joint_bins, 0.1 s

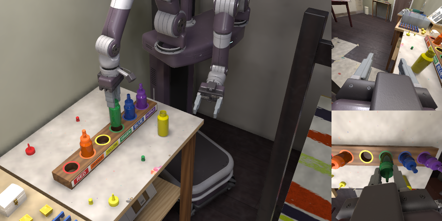R joints 75 15 26 105 0 34 75, 153 -531 162, 0 0 -100, -51 86 1, 33. L joints -56 53 28 103 -1 -78 0, 347 -252 96, 52 -82 -26, -84 -54 0, 68. Torso joints 717. Base. Camera 1146 -1083 997, -61 49 -62, 63 78 0

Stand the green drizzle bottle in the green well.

127 130 129 127 128 127 129 61 128 128 128 128 128 128 128 184 128 128 128 128
